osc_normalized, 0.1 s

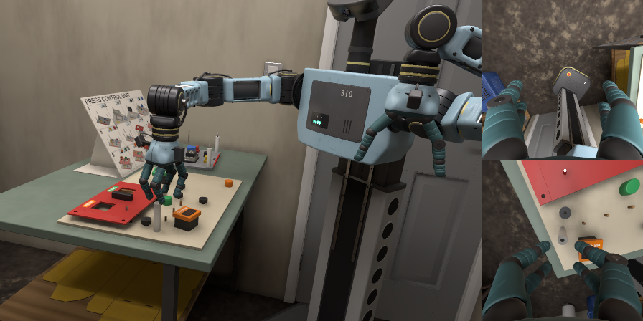R 567 -106 915, 0 0 -100, -92 -40 0, 34, tips 19 -25 131, 19 25 131, -19 25 131, -19 -25 131. L 301 301 1091, 0 0 -100, 48 -88 0, 112, tips 19 66 131, 19 -66 131, -19 -66 131, -19 66 131. Base. Camera 894 606 1237, -59 -76 -28, -80 59 9

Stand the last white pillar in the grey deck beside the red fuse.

[-0.001, 0.001, -0.060, 0.000, 0.000, 0.000, 0.39, 0.000, 0.000, 0.000, 0.000, 0.000, 0.000, 0.000, 0.000, 0.000, 0.000, 0.000, 0.000, 0.000, 0.000, 0.000, 0.000, 0.000, 0.000, -1.00, 0.000, 0.000, 0.000, 0.000, 0.000, 0.000, 0.000, 0.000, 0.000, 0.000, 0.000, 0.000, 0.000, 0.000, 0.000]
